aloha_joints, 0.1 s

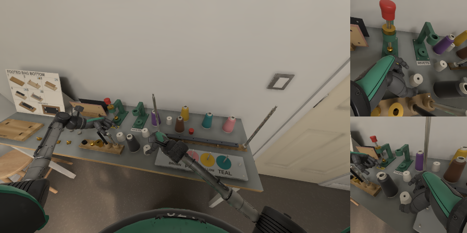R joints 15 11 -53 100 7 -46 70, 396 160 77, -3 68 -73, 100 6 1, 42, tips 15 8 125, 15 86 126, 6 43 74, -10 40 66, -21 39 60. L joints 19 35 10 61 73 -79 -5, 480 394 64, -17 -71 -68, -96 -3 28, 43, tips 15 -7 124, 16 -86 125, 6 -43 75, -10 -40 66, -21 -39 60. Torso joints 385. Base. Head 4 44. Camera 89 6 596, 71 5 -71, 7 -100 0
[0.336, 0.619, 0.179, 1.072, 1.276, -1.380, -0.095, 0.44, 0.015, -0.007, 0.124, 0.016, -0.086, 0.125, 0.006, -0.043, 0.075, -0.010, -0.040, 0.066, -0.021, -0.039, 0.060, 0.256, 0.188, -0.923, 1.748, 0.118, -0.795, 1.221, 0.44, 0.015, 0.008, 0.125, 0.015, 0.086, 0.126, 0.006, 0.043, 0.074, -0.010, 0.040, 0.066, -0.021, 0.039, 0.060, 0.385, 0.000, 0.000, 0.000, 0.069, 0.768]

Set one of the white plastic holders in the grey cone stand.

[0.335, 0.618, 0.179, 1.073, 1.276, -1.380, -0.095, 0.44, 0.015, -0.007, 0.124, 0.016, -0.086, 0.125, 0.007, -0.043, 0.075, -0.010, -0.040, 0.066, -0.021, -0.039, 0.060, 0.255, 0.187, -0.923, 1.743, 0.117, -0.791, 1.221, 0.44, 0.015, 0.008, 0.125, 0.015, 0.086, 0.126, 0.006, 0.044, 0.075, -0.010, 0.040, 0.066, -0.021, 0.039, 0.059, 0.385, 0.000, 0.000, 0.000, 0.069, 0.767]
